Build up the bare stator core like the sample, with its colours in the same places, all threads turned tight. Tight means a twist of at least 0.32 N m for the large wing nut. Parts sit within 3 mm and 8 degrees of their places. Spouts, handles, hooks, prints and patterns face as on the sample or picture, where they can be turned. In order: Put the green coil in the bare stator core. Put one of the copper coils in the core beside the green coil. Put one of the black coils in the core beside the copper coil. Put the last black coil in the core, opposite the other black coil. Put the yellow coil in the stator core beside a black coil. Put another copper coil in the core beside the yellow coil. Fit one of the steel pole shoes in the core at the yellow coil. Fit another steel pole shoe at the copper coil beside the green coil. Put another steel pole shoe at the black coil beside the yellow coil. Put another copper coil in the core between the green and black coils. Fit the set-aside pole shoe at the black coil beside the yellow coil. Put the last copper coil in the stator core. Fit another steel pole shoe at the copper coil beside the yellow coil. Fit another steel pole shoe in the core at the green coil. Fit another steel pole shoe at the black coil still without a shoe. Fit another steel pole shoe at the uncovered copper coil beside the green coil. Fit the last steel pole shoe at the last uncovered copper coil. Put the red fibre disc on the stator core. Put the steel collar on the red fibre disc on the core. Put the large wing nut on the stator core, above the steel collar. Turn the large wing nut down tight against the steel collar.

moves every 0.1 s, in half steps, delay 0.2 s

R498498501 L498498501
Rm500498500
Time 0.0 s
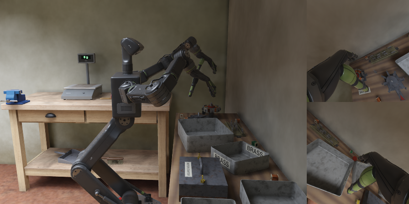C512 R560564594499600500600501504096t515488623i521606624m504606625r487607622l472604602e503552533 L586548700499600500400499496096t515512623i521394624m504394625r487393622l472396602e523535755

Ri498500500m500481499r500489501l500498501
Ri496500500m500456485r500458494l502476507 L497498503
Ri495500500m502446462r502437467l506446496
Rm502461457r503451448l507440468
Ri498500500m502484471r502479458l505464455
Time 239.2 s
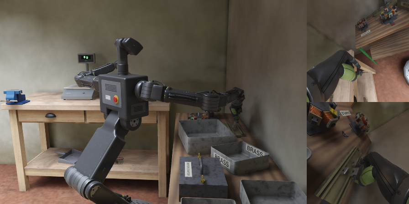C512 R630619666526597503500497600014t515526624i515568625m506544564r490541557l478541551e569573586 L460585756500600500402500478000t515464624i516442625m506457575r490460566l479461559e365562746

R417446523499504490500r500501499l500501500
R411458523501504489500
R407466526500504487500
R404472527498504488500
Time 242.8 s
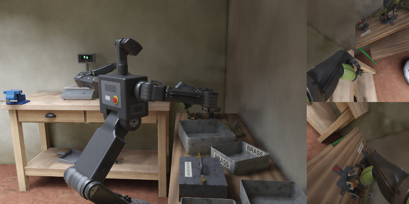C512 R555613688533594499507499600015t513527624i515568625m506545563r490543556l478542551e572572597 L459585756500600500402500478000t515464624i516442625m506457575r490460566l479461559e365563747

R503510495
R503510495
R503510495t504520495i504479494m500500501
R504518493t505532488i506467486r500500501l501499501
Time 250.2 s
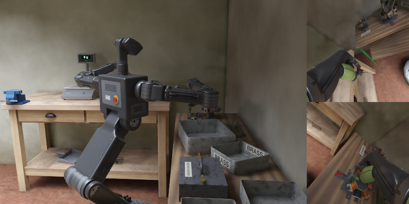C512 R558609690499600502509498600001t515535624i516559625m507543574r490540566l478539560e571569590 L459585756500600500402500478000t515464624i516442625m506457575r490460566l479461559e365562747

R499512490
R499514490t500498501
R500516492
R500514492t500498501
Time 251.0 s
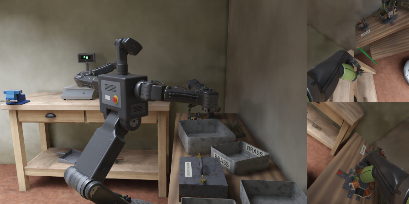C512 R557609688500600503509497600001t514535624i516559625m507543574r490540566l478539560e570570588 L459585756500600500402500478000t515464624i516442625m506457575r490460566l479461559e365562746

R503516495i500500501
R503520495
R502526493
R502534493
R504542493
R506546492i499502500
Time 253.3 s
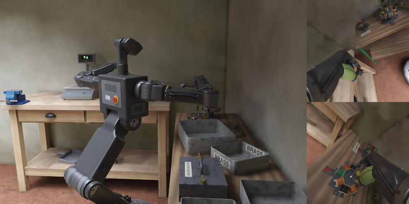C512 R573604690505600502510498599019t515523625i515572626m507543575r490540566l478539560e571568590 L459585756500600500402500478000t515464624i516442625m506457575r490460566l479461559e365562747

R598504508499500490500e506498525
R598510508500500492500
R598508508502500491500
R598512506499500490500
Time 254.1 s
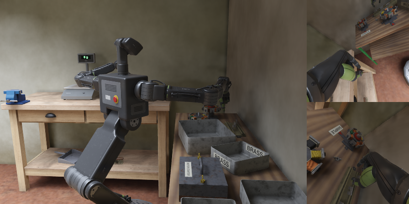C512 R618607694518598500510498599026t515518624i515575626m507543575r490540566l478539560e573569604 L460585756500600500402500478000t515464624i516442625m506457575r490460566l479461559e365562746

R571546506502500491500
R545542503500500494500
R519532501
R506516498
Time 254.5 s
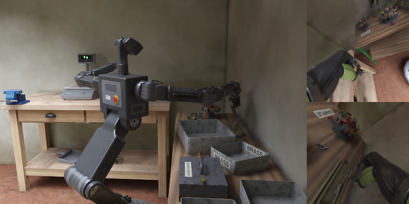C512 R636616696524597500511497599026t515518624i515575626m507543575r490540566l478539560e572572618 L460585756500600500402500478000t515464624i516442625m506457575r490460566l479461559e365562746

hold
R498498499
hold
R498500499
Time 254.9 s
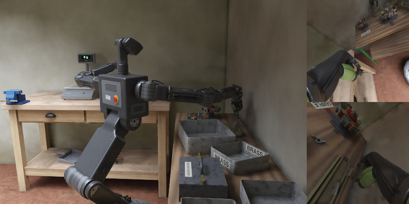C512 R639620696525597500511497599026t515518624i515575626m507543575r490540566l478539560e572574621 L459585756500600500402500478000t515464624i516442625m506457575r490460566l479461559e365562746

R498506499500498500500
R498516499501494502500
R498526499503494503500
R499530498
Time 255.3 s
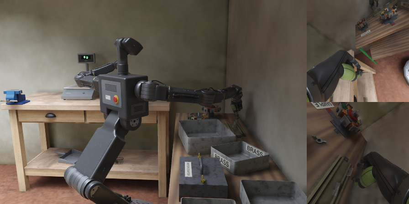C512 R639621696525597500510498599026t515518624i515575626m507543575r490540566l478539560e572574621 L459585756500600500402500478000t515464624i516442625m506457575r490460566l479461559e365562746

R499526498500498500500
R498516499500498500500
hold
R499500498
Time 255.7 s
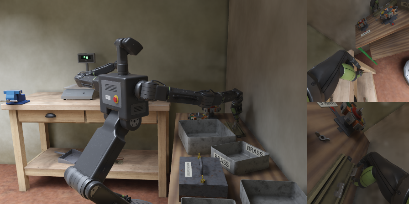C512 R639627696524597501507497600026t515518624i515575626m507543575r490540566l478539560e571577624 L460585756500600500402500478000t515464624i516442625m506457575r490460566l479461559e365562746

R499498498t500505501i500494500
hold
Rt500505500i500493500
Rt500506500i500493500
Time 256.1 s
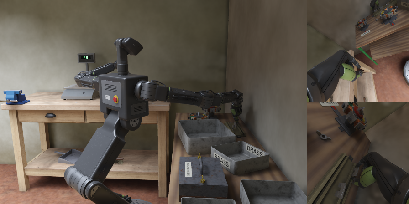C512 R639629696524597502507497600024t515519624i515574626m507543574r490540566l478539560e571578624 L459585756500600500402500478000t515464624i516442625m506457575r490460566l479461559e365562746

Rt500506500i500493500
Rt500504499i501495499
Rt501510497i502490497m500500497r500500498l500501498
Rt502516496i503484495r500500497l501500497
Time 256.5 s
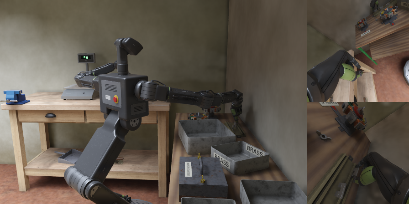C512 R639629696524597502507497600016t515524625i514568626m507543574r490540566l478539560e571578624 L459585756500600500402500478000t515464624i516442625m506457575r490460566l479461559e365562746

Rt501517496i502484495m500500497r500500497l501501497
Rt501518496i502483495m500500497r500500497l501501497
Rm500500497r500500497
Rt502518495m500500497r500500497l500500498
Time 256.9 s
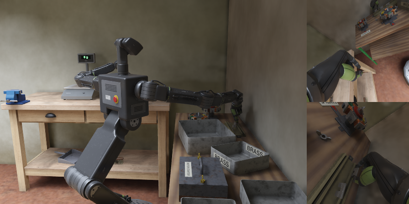C512 R639629696524597501507497600015t515524624i515566626m507543572r490540564l479539557e571578624 L459585756500600500402500478000t515464624i516442625m506457575r490460566l479461559e365562746

Rt502517495m500500497r500500497l500500498
hold
Rm500500497r500501497l500501498
hold
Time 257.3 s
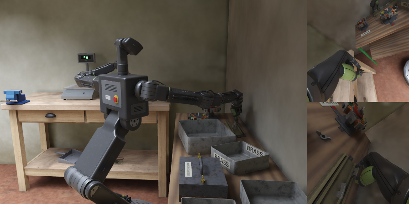C512 R639629696524597501507497600015t515525624i515566626m507544567r490540559l479540554e571578624 L459585756500600500402500478000t515464624i516442625m506457575r490460566l479461559e365562746

Rm500500497l500501498
R498496499m500501498r499501499
hold
hold
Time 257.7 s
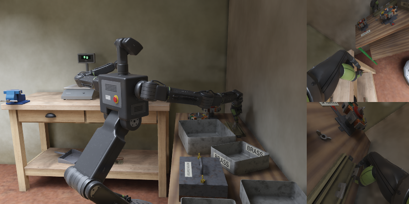C512 R639629696524597501507497600015t515525624i515566626m507544564r491541557l478541551e571578624 L459585756500600500402500478000t515464624i516442625m506457575r490460566l479461559e365562746

Rr500502499
R499492498
R499480498
R497462497500498500500
R490446495499492498500e506472479
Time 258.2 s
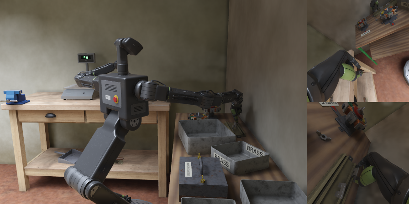C512 R639628696524597501507497600015t515525624i515566626m507544563r490543556l478541551e571578624 L459585756500600500402500478000t515464624i516442625m506457575r490460566l479461559e365562746

R478438488501484496500
R463444480500474494500
R451454475500466492500
R446464474500464492500
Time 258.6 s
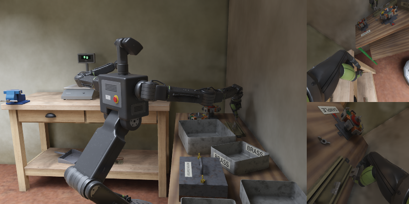C512 R637618695526597503501497600015t515525624i515566626m507544563r490543556l478541551e572573618 L459585756500600500402500478000t515464624i516442625m506457575r490460566l479461559e365562746

R444472473502466493500
R442478474502466493500
R441480472502464493500
R441484472502464493500
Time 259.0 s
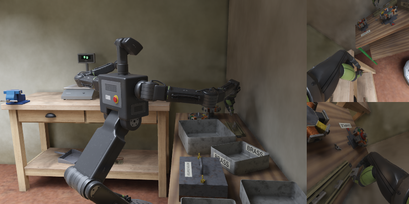C512 R627610691530595509478498598015t515525624i515566626m507544563r490543556l478541551e573572605 L459585756500600500402500478000t515464624i516442625m506457575r490460566l479461559e365562746

R443484471503464495500
R443488471503464495500e492498459
R443488471505464494500e492496459
R441492472505466494500e490500459
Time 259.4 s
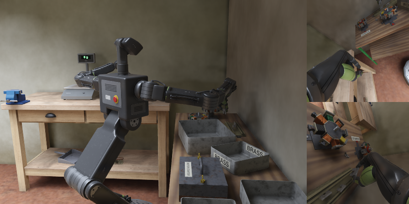C512 R613606685533592520450499587015t515525624i515566626m507544563r490543556l478541551e571573594 L459585756500600500402500478000t515464624i516442625m506457575r490460566l479461559e365562746

R441494472505466496500e488504462
R444492473505464496500e490498467
R446494472507464496500
R444496473507464496500
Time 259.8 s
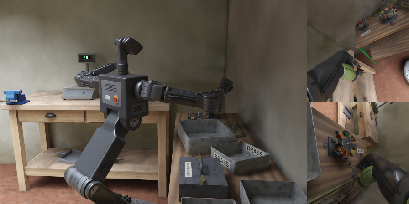C512 R602604680532590530432499573015t515525624i515566626m507544563r490543556l478541551e569573585 L460585756500600500402500478000t515464624i516442625m506457575r490460566l479461559e365562746

R444500473508466498500
R446502472508466498500
R446502474508464498500
R449506476508464498500
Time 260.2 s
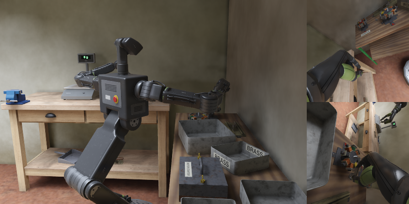C512 R588603674525586544413499550015t515525624i515566626m507544563r490543556l478541551e567573578 L459585756500600500402500478000t515464624i516442625m506457575r490460566l479461559e365562746

R451510475508466500500
R453516476508468500500
R463518482506472500500
R478518490504480501500
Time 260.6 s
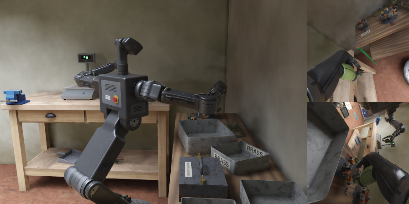C512 R576605669514583555403499525015t515525624i515566626m507544563r490543556l478541551e564573573 L459585756500600500402500478000t515464624i516442625m506457575r490460566l479461559e365562746

R490514495502488501500
R498506499
hold
hold
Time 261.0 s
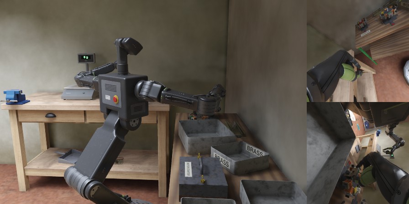C512 R571609667506581559401499510015t515525624i515566626m507544563r490543556l478541551e563575572 L459585756500600500402500478000t515464624i516442625m506457575r490460566l479461559e365562746

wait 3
R500500500
hold
R500500500
hold
hold
R501502502499500498500
R502506506501498498500
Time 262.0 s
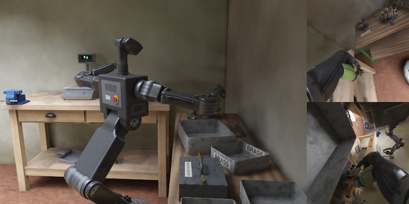C512 R571609667505581559400499509015t515525624i515566626m507544563r490543556l478541551e563575572 L459585756500600500402500478000t515464624i516442625m506457575r490460566l479461559e365562746

R500506506501498498500
R501508504
R500506500
R499504498
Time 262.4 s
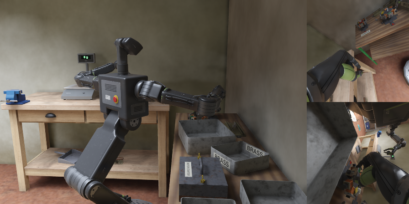C512 R571611668505580559400500508015t515525624i515566626m507544563r490543556l478541551e564575573 L459585756500600500402500478000t515464624i516442625m506457575r490460566l479461559e365562746

R499502498
R499502498498500501500
R501500502490500501500
R500498508477500501500
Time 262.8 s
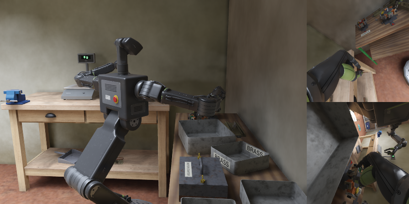C512 R571612668505580559400501508015t515525624i515566626m507544563r490543556l478541551e564576573 L459585756500600500402500478000t515464624i516442625m506457575r490460566l479461559e365562746

R502498512469500501500
R502498514467502502500
R504502513466502504500e522492558
R503506511468500503500e517496557
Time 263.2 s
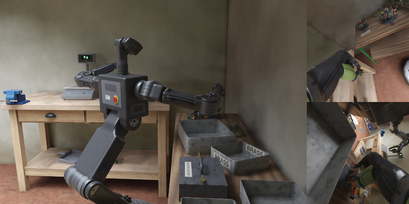C512 R571612669504589545400501508015t515525624i515566626m507544563r490543556l478541551e567577580 L459585756500600500402500478000t515464624i516442625m506457575r490460566l479461559e365562746

R502506506479500500500e509502537
R502508501
R501508498498500501500
hold
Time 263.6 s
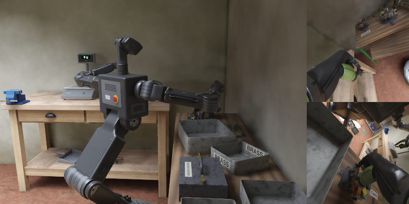C512 R571613671503596527400500508015t515525624i515567626m507544563r490543556l478541551e570576590 L459585756500600500402500478000t515464624i516442625m506457575r490460566l479461559e365562746

Rt502520495i504478493
R501516498t504533488i507466485m499500501r500499501l500500501
R501524496t505541482i508459478
R501528496t507541482m500501500
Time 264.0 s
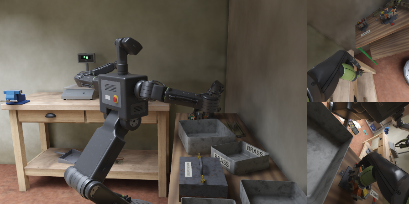C512 R571613671502596527400500508015t514526624i515566626m507544563r490543556l478541551e570576591 L459585756500600500402500478000t515464624i516442625m506457575r490460566l479461559e365562746

R501530498t508541481r500501499
R503530497l500500499
Rt509541481
hold
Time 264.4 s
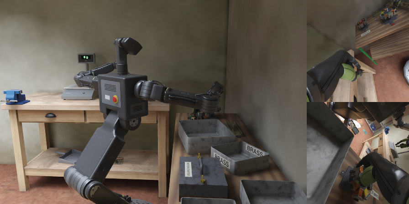C512 R571614671503596528400500509014t511527624i515566625m507545563r490543557l478541552e570577590 L459585756500600500402500478000t515464624i516442625m506457575r490460566l479461559e365562746

hold
R500518500t509537484i508460481m500500499
R500512500t506528490i505469488
R500508500t502510498i502489498m500499500
R500502500t500499500i500501500m500500501
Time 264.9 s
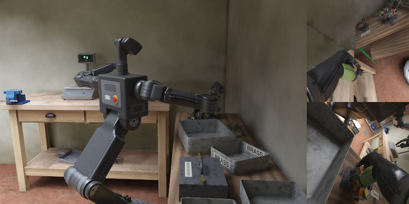C512 R571614670503596528400501509013t510528623i515567625m507545563r490543556l478541551e570577590 L459585756500600500402500478000t515464624i516442625m506457575r490460566l479461559e365562746

Rt500497500i500503500
Rt500496500i500505500
R500498500496500501500t502493500i500506500m500499505r500498504l501499504
R498490501492502500500t504495501i500504500m500498507l500499503
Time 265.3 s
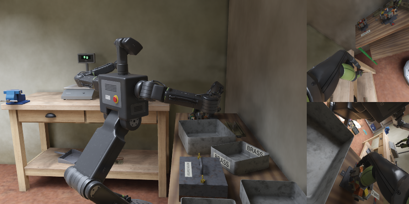C512 R571614671503596527400500508017t510525623i515570625m507545563r490543556l478541551e570577591 L459585756500600500402500478000t515464624i516442625m506457575r490460566l479461559e365562746

R499482504485502500500i499500500m500499507r500498507l501498505
R500478506480502502500t503506501i500493500m499500506r500499507l501499506
R498476507478502502500t501512500i500488500l501499505
R498476507477502501500t501512500i501487500e508482539
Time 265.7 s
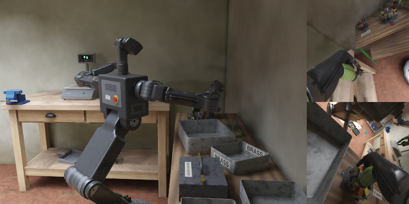C512 R571612671502598519400500509024t514520624i515574626m507544571r490541562l478539556e571576594 L459585756500600500402500478000t515464624i516442625m506457575r490460566l479461559e365562746

R497480505482502501500t500501500i500497499m500500501e506484534
R499488502490502501500t501508498i501491497m500500499r500500499l500500499e503488518
Rt501509498i501491498m500500497r500500498l500501498e502494508
R499498498498500501500t500502500i500499501m500500501r500500501l500500501
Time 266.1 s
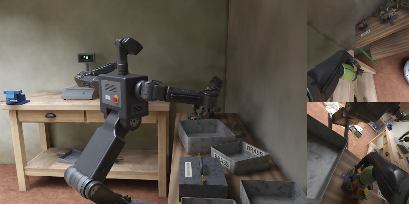C512 R570608672500600504401500511009t515529624i516563625m506544574r490541566l479539559e573573602 L459585756500600500402500478000t515464624i516442625m506457575r490460566l479461559e365562746

Rt499500502i499502502m500500502l500500501
Rt500505499i500495499m500500501r499500500
Rt500501500i500499500m500500501r500499500
Rt500499500i500501500
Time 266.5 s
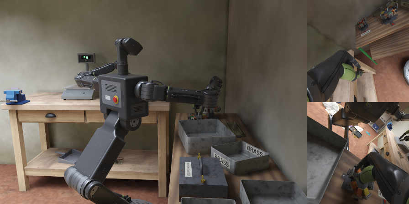C512 R570608672500600502401500511002t515534624i516559625m506544574r490541566l479539559e573572603 L459585756500600500402500478000t515464624i516442625m506457575r490460566l479461559e365563747

Rr500500501
hold
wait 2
R499498496
hold
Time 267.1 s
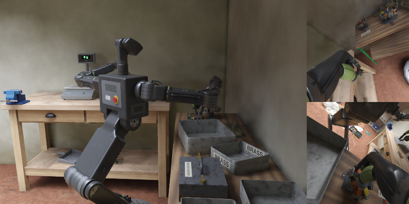C512 R570608672500600502401500511001t515535624i516558625m506544575r490540566l478539559e573572603 L459585756500600500402500478000t515464624i516442625m506457575r490460566l479461559e365563747

hold
hold
R499504496
R498510494
R500514494
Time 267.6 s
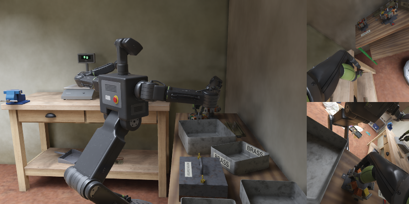C512 R570608672500600502401500511001t515535624i516558625m506544575r490540566l478539559e573572603 L459585756500600500402500478000t515464624i516442625m506457575r490460566l479461559e365563747

R503516497
R504522499
R502530499500500500500t500499501
R502538499i499501501
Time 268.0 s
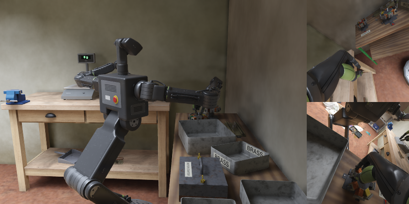C512 R571609671500600503401500511000t515536624i516558625m506544575r490540566l478539559e573573602 L459585756500600500402500478000t515464624i516442625m506457575r490460566l479461559e365563747

R504542499i499502501
R504544499t499500500i499503501
R504544499t498500500i499504501
hold
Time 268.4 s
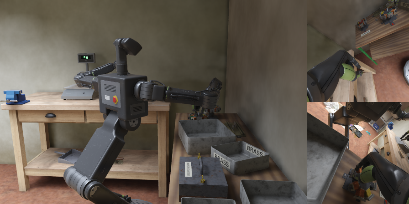C512 R570611671501600503401500511001t516535625i516557625m506544575r490540566l478539559e572574602 L459585756500600500402500478000t515464624i516442625m506457575r490460566l479461559e365563747

hold
R502524499i499505501
R502516499i499505502
R499508498t497499500
R498500499t497499500i499505502
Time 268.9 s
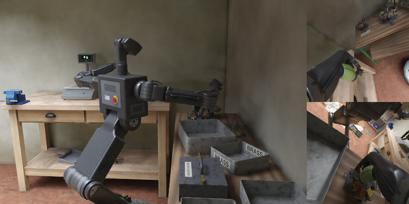C512 R570613672501600503401500511001t516535624i516557625m506544575r490540566l478539559e572574602 L459585756500600500402500478000t515464624i516442625m506457575r490460566l479461559e365563747

R499488498i499506501
R502476499502504499500
R515470502504516499500t501500500i500499499
R530472502504526499500t502495500i500502499
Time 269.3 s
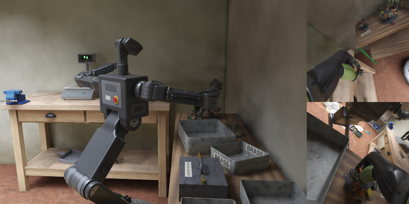C512 R570612671500600502401500511003t513535624i515561627m506544575r490540566l478539559e572574602 L460585756500600500402500478000t515464624i516442625m506457575r490460566l479461559e365563747

R543478504506532500500t502484500i500513499
R551486503508534500500t501485500
R556492504508536498500t500490500
R556496506505536496500e498490488
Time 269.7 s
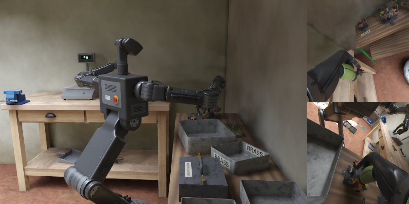C512 R576606673501600506404499528011t515528624i515565625m506544575r490540566l478539559e573572600 L459585756500600500402500478000t515464624i516442625m506457575r490460566l479461559e365563747

R556496506505536496500
R556498506507536496500
R556502506507536496500
R556502506505536494500
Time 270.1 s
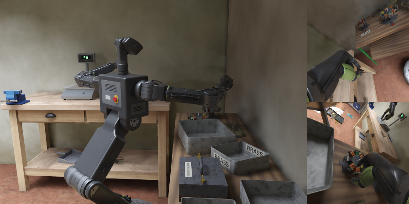C512 R589605674504599509415499553025t515519624i515575625m506544575r490540566l478539559e572571598 L460585756500600500402500478000t515464624i516442625m506457575r490460566l479461559e365562746

R556504506505536494500
R556506506507536494500
R556508506505536494500
R556510506504536493500
